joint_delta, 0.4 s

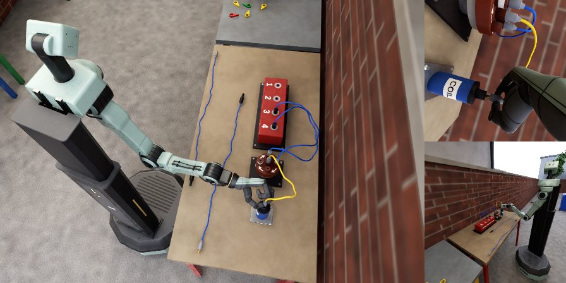R joints 92 20 97 8 -40 -79, 43 -739 1022, -53 -76 -37, 79 -60 11, 2, tips 21 42 127, 24 71 130, 8 54 76, -14 52 67. Torso joints 647. Base. Camera -394 -768 2345, 42 24 -88, 41 -91 -6

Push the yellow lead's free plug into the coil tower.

R503489477509529488498t507530482i508470479m500499500r500500500 B500500500
